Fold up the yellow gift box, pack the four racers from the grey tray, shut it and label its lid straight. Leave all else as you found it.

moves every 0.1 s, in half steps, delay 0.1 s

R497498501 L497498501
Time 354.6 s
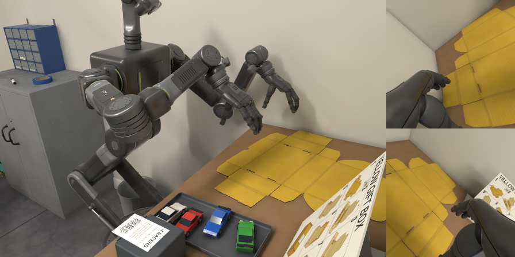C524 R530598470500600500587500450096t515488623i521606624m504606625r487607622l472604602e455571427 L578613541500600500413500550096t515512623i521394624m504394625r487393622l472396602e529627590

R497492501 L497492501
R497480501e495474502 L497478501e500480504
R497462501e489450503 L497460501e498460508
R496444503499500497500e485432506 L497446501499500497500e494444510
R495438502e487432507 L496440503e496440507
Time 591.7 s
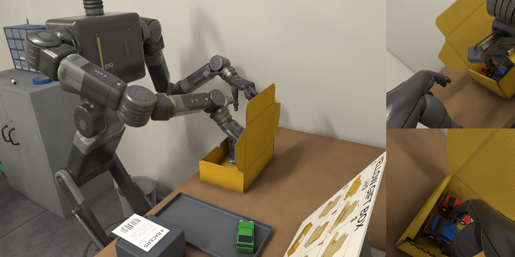C524 R535641500500600500584500446035t515522624i523571625m506572625r490543556l478542551e454576464 L546613546522594473441535573096t515513623i524394624m506394625r490460566l479460559e461614602

Rt500509499i500496500m500495499
Rt501500500i500499500m500499500
Rt500499500i500501500m500501500
Rt500499500i500502500m500502500
Rt500499500i500503500m500503500
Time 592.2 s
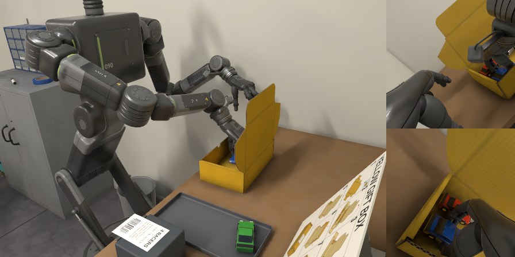C524 R535641500500600500584500446037t515520625i523572625m506572626r490543556l478542551e454576463 L546613546522594473441535573096t515513623i524394624m506394625r490460566l479460559e461614602

Rt500498500i500503500m500503500
Rt500496500i500504500m500505500r500498504l500499503
Rr500499504
Ri500502500r500498507l501498506
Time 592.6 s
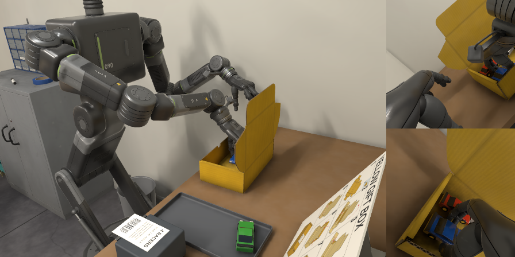C524 R535641500500600500584500446044t515517624i523576625m506576626r490542556l478541551e454576463 L546613546522594473441535573096t515513623i524394624m506394625r490460566l479460559e461614602

hold
Rr500500504l500500503
R498496499r500500502l500500502
R498472499r500500502
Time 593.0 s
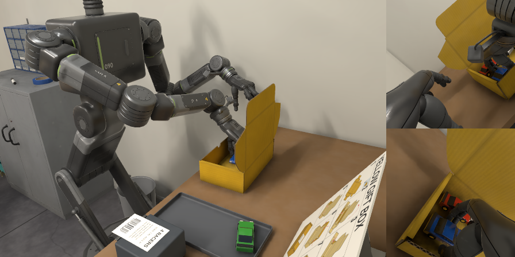C524 R535641500500600500584500446048t515515625i523578625m506579626r490541563l478539557e454576463 L546613546522594473441535573096t515513623i524394624m506394625r490460566l479460559e461614602

R498430499
R497396494r500500502l501500501
R492384486e511450460
R477408462500498500500e496458441
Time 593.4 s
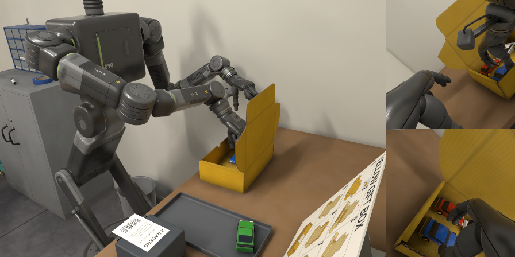C524 R535631500500600500584500446048t515515625i523578625m506579626r490541565l478539559e455573460 L546613546522594473441535573096t515513623i524394624m506394625r490460566l479460559e461614602

R457448433500494500500e472476418
R443480404499492502500
R436494393499490502500
R436494393502490501500
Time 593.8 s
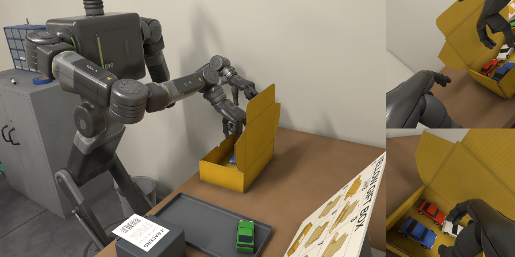C524 R529619490500600500586500449048t515515625i523578625m506579626r490541566l479539559e450567446 L546613546522594473441535573096t515513623i524394624m506394625r490460566l479460559e461614602

R437494396502490501500e421490403
R436494398500490500500e419484411
R437494399500490500500e414482420
R437494396500492500500e406482427
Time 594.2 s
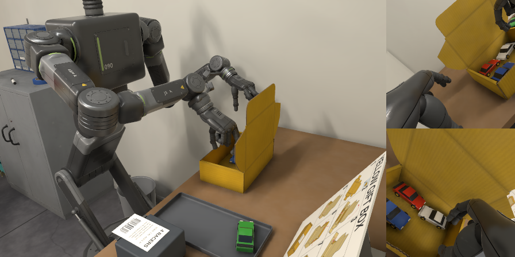C524 R517618470500600500589500454048t515515625i523578625m506579626r490541566l479539559e435566427 L546613546522594473441535573096t515513623i524394624m506394625r490460566l479460559e461614602

R437494396500492500500e403480435
R442498395500490500500e404478442
R451498390500488500500
R476502386502488501500
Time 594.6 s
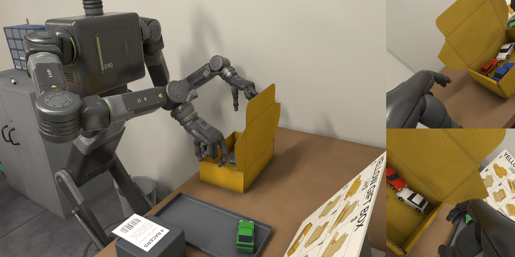C524 R506617453500600500591500459048t515515625i523578625m506579626r490541566l479539559e417563414 L546613546522594473441535573096t515513623i524394624m506394625r490460566l479460559e461614602

R508508390502488501500
R539516393500488500500
R558520400500486500500
R568522403500486500500e543492513
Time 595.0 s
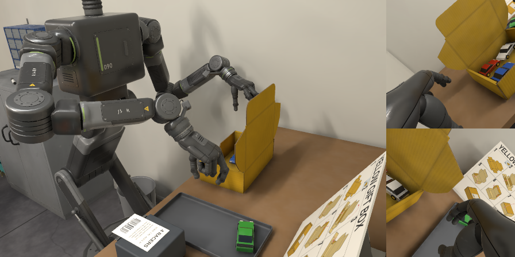C524 R505619430500600500595500467048t515515625i523578625m506579626r490541566l479539559e408559410 L546613546522594473441535573096t515513623i524394624m506394625r490460566l479460559e461614602

R573522406498486499500
R572520407498486499500
R567522412498486499500
R557516426498488499500
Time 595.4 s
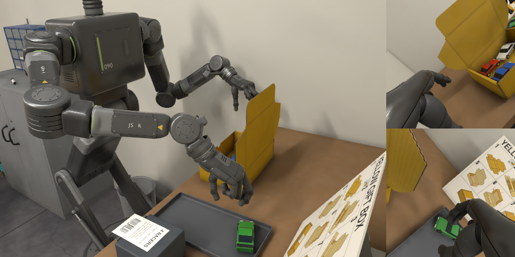C524 R518623411499600500597501476048t515515625i523578625m506579626r490541566l479539559e417559413 L546613546522594473441535573096t515513623i524394624m506394625r490460566l479460559e461614602

R534510455
hold
hold
hold
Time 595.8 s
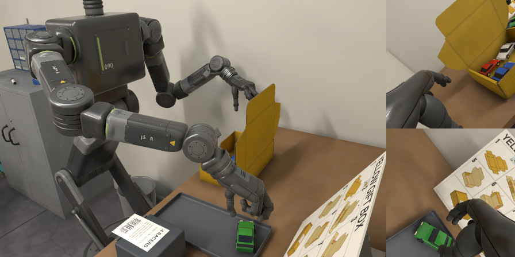C524 R526626401500600500598500481048t515515625i523578625m506579626r490541566l479539559e427561419 L546613546522594473441535573096t515513623i524394624m506394625r490460566l479460559e461614602

hold
hold
R498500503
hold
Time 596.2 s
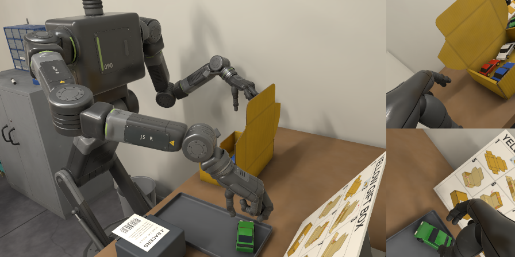C524 R525626401500600499598500481048t515515625i523578625m506579626r490541566l479539559e427561419 L546613546522594473441535573096t515513623i524394624m506394625r490460566l479460559e461614602

hold
hold
R499522502500498500500
R497546501
R497560501503498499500
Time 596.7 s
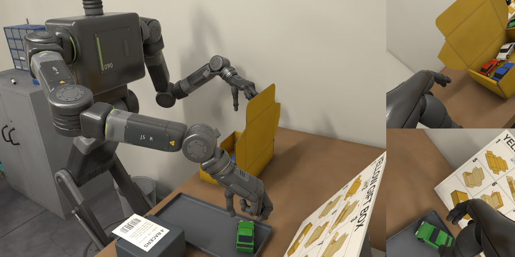C524 R525627401500600499598500482048t515515625i523578625m506579626r490541566l479539559e427561419 L546613546522594473441535573096t515513623i524394624m506394625r490460566l479460559e461614602

R498552499
R498546499
R499540502
R498526499
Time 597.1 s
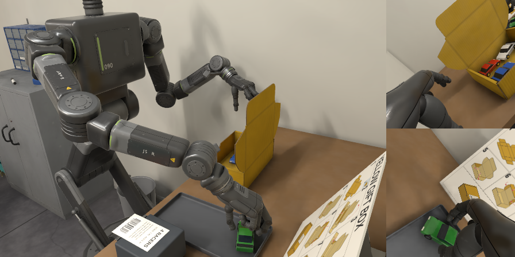C524 R525637402500600501598500483048t515515625i523578625m506579626r490541566l479539559e429567423 L546613546522594473441535573096t515513623i524394624m506394625r490460566l479460559e461614602

R499510502
hold
hold
hold
